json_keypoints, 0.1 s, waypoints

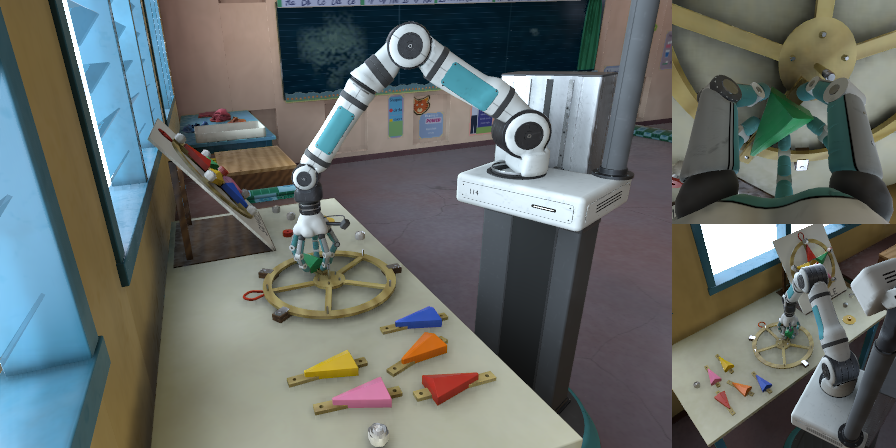R 468 -354 45, 0 6 -100, 93 -38 -2, 62, tips 0 -39 147, 35 -12 147, 23 31 147, -23 32 147, -38 -13 147. Base. Camera 1126 566 610, -58 -72 -37, -77 64 -5
{"arm": {"points": [467.5, -361.3, 165.2, 429.8, -338.8, 46.2, 506.0, -369.8, 44.7], "thumb": [0.0, -38.9, 146.8], "index": [35.4, -11.5, 146.5], "middle": [22.6, 31.5, 146.8], "ring": [-23.0, 32.5, 146.8], "little": [-38.2, -12.6, 146.8]}, "base": [0.0, 0.0, 0.000]}

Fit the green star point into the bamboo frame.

{"arm": {"points": [467.4, -361.5, 160.6, 430.2, -339.4, 41.5, 505.4, -369.9, 40.1], "thumb": [0.0, -38.7, 146.8], "index": [36.5, -11.8, 146.7], "middle": [22.3, 31.2, 146.7], "ring": [-22.6, 31.3, 146.6], "little": [-38.4, -12.2, 146.6]}, "base": [-0.2, -0.1, 0.000]}
